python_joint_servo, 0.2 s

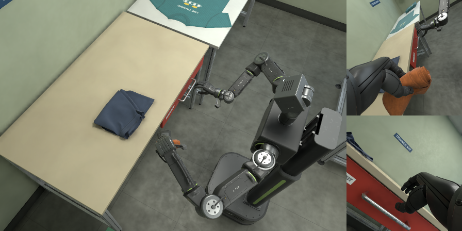R joints 66 58 -109 120 -39 -73 116, 536 -211 814, 77 -1 -64, 64 0 77, 33, tips 12 17 104, 18 62 106, 3 63 105, -10 63 102, -23 65 92. L joints 84 69 -65 99 111 -76 -25, 495 282 1001, -5 -6 -100, -55 83 -2, 13, tips 12 -17 105, 17 -42 105, 4 -41 107, -11 -41 103, -23 -59 91. Torso joints 621. Base. Camera 271 784 2158, 20 -48 -86, -89 -46 5
right.servo_j([1.152, 1.017, -1.911, 2.090, -0.685, -1.269, 2.032])
right.gripper.move(0.033)
right.move_thumb(0.012, 0.017, 0.104)
right.move_index(0.018, 0.062, 0.106)
right.move_middle(0.003, 0.063, 0.105)
right.move_ring(-0.010, 0.063, 0.102)
right.move_little(-0.023, 0.065, 0.092)
left.servo_j([1.466, 1.210, -1.138, 1.724, 1.934, -1.333, -0.435])
left.gripper.move(0.013)
left.move_thumb(0.012, -0.017, 0.105)
left.move_index(0.017, -0.042, 0.105)
left.move_middle(0.004, -0.041, 0.107)
left.move_ring(-0.011, -0.041, 0.103)
left.move_little(-0.023, -0.059, 0.091)
torso.move(0.621)
base.move(0.000, 0.000, 0.000)

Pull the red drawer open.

right.servo_j([0.998, 0.971, -1.829, 1.926, -0.845, -1.240, 2.131])
right.gripper.move(0.034)
right.move_thumb(0.012, 0.016, 0.105)
right.move_index(0.018, 0.063, 0.106)
right.move_middle(0.003, 0.062, 0.105)
right.move_ring(-0.010, 0.064, 0.102)
left.servo_j([1.466, 1.210, -1.138, 1.724, 1.933, -1.332, -0.434])
left.gripper.move(0.000)
left.move_thumb(0.014, -0.037, 0.101)
left.move_index(0.016, -0.032, 0.102)
left.move_middle(0.004, -0.034, 0.103)
left.move_ring(-0.010, -0.039, 0.102)
